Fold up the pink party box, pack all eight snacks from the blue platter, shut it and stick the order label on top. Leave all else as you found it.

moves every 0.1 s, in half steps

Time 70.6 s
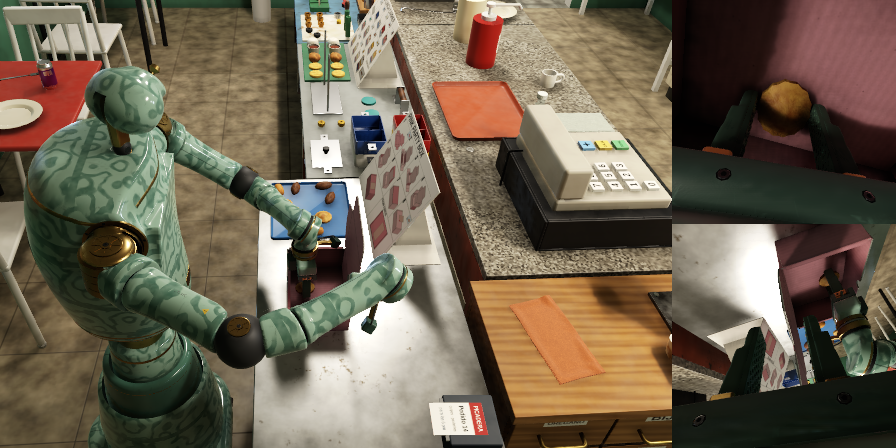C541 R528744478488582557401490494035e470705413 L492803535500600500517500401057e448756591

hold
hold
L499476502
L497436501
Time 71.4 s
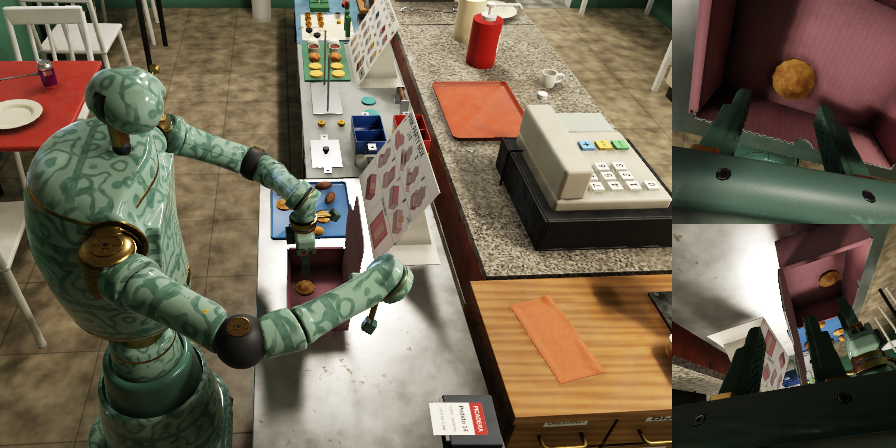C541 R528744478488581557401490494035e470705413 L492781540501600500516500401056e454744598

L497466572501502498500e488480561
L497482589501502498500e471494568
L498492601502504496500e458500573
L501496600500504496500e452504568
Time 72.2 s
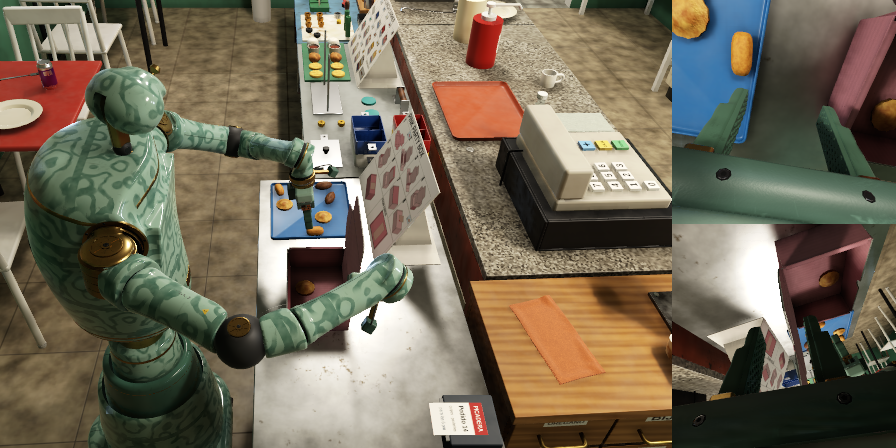C541 R528744478488582557401490494035e470705413 L494778581512599500508499400061e437744625

L525508601503512484500
L524508598502512483500e443518526
L526508599502512483505e448516521
L526508599502512483500e453508519
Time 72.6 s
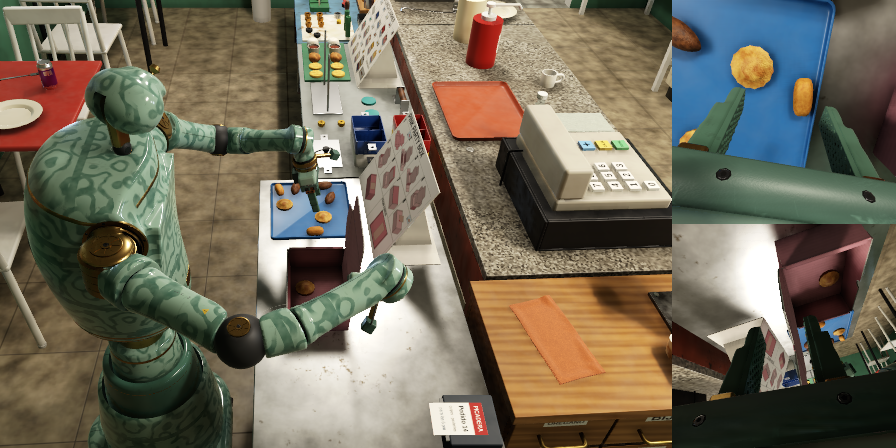C541 R528744479488582557401490494035e470705413 L498780600522598499500499400066e425748631

L521506577502508486500e466504515
L509502536
hold
hold
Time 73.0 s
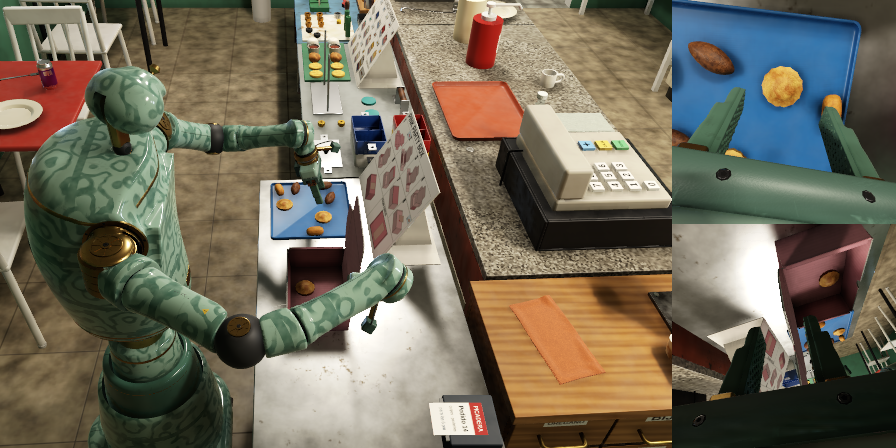C541 R528744478488582557401490494035e470705413 L501781610527596499496500400066e420748633

hold
hold
L501532498
L505564498
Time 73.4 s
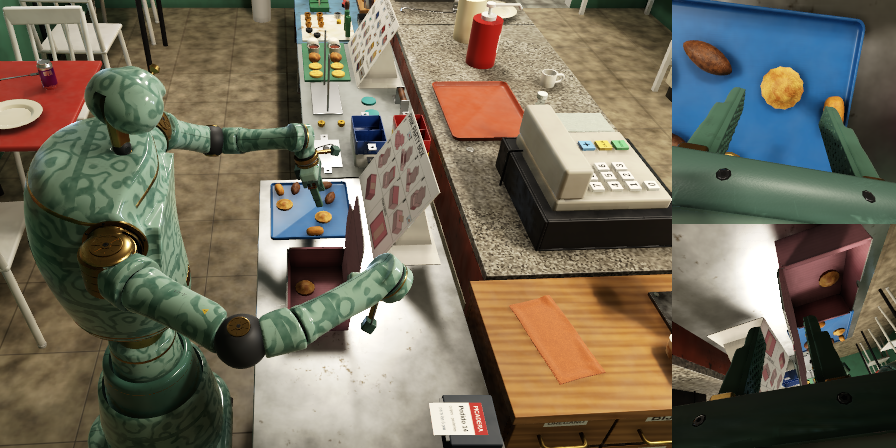C541 R528744478488582557401490494035e470705413 L501786610527596499496500400066e420749632

L507572499
L504564500498500499500
L504556500
L505550498e496524480
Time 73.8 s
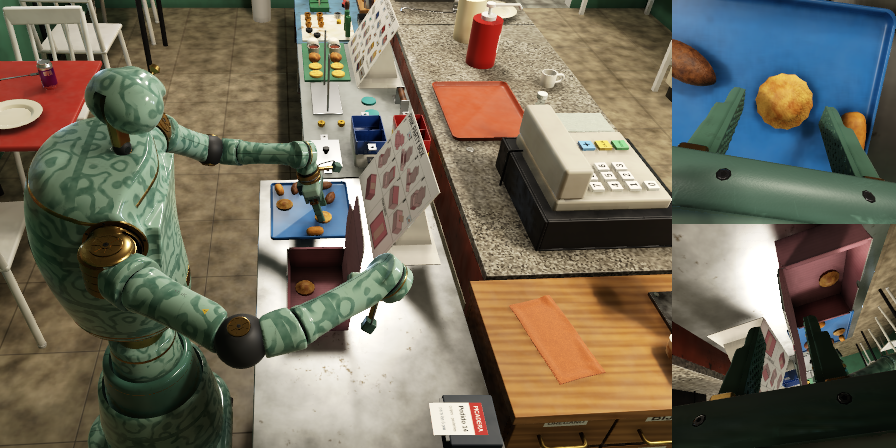C541 R528744479488582557401490494035e470705413 L502799610527596498496500400066e418755628

L503530499e498516486
hold
hold
L500498500500500500497
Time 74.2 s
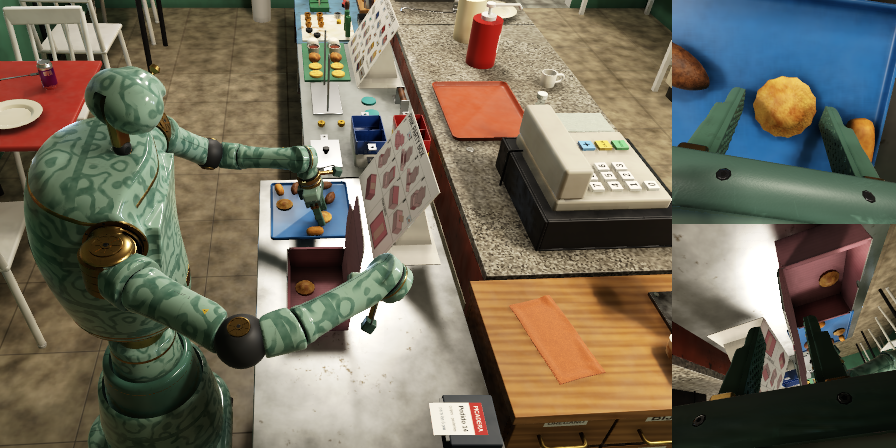C541 R528744479488582557401490494035e470705413 L502802610527596499496500400066e418757626

hold
L500498500500500500497
hold
L497498501500500500497
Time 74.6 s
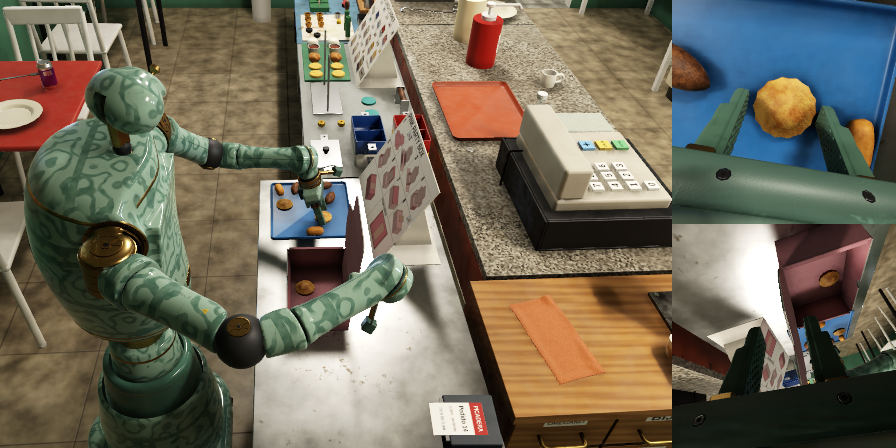C541 R528744479488582557401490494035e470705413 L503802610527596499496500400060e418757626

L498500499
L500500500500500500497
hold
L500498500501500498497
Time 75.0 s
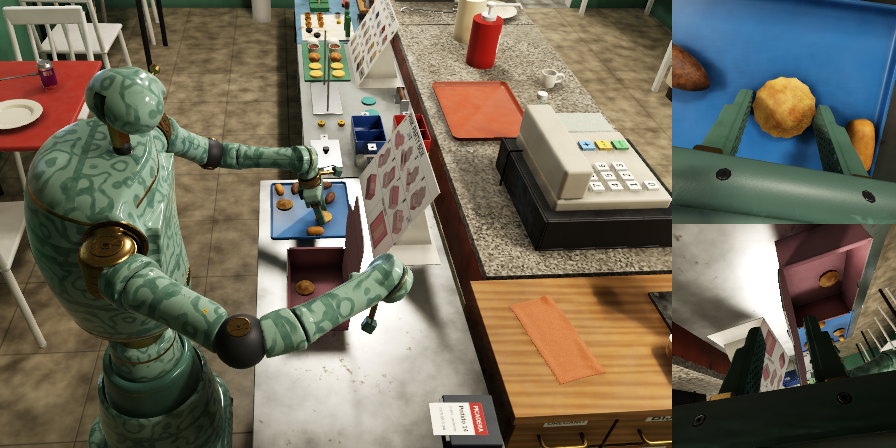C541 R528744479488582557401490494035e470705413 L503802610527596499496500400054e418757626

hold
L498494499500500500497
L496476500
L493454501
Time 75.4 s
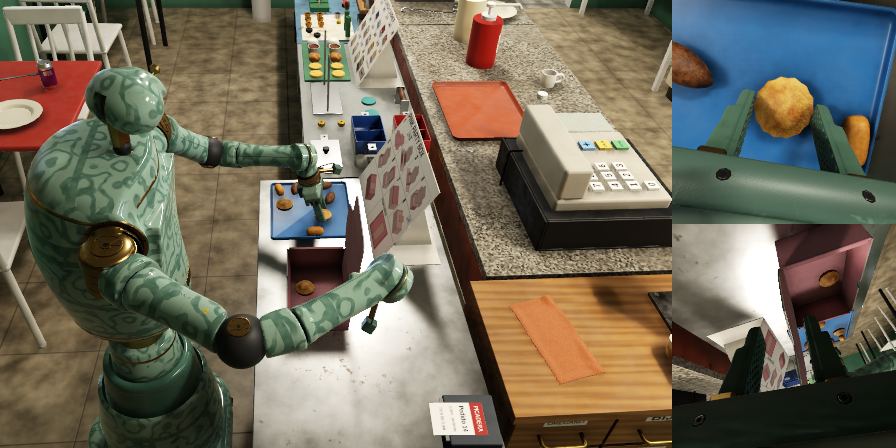C541 R528744479488582557401490494035e470705413 L502798610528596499496500400050e418756627

L490444502500500500497
L491448500
L494468499
L498488499500500500497
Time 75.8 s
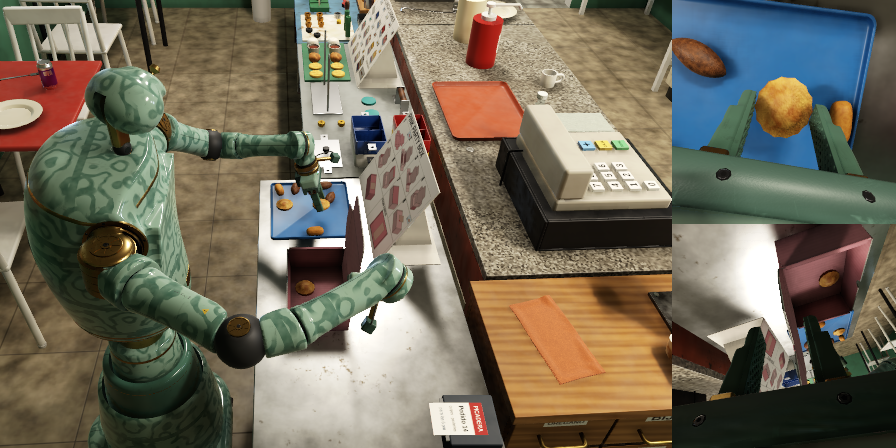C541 R528744479488582557401490494035e470705413 L501790610528596499496500400049e418752630

hold
hold
L501474461499504502497
L502452421499506502500e541498480
